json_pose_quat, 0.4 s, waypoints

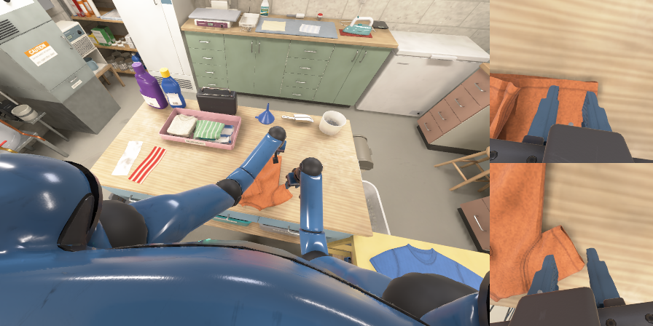R 466 -139 71, 12 7 -99, 33 -94 -3, 37. L 652 -34 73, 34 -7 -94, -6 -100 5, 31. Base. Camera 98 15 803, 52 11 -85, 21 -98 0
{"right": {"position": [0.466, -0.139, 0.071], "rotation": [0.027, -0.984, -0.165, -0.064], "gripper": 0.037}, "left": {"position": [0.652, -0.034, 0.073], "rotation": [0.029, 0.984, -0.027, 0.172], "gripper": 0.031}, "base": [0.000, 0.000, 0.000]}

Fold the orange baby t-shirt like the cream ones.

{"right": {"position": [0.443, -0.142, 0.066], "rotation": [0.011, -0.981, -0.186, -0.048], "gripper": 0.040}, "left": {"position": [0.651, -0.067, 0.066], "rotation": [0.011, 0.983, -0.038, 0.179], "gripper": 0.035}}
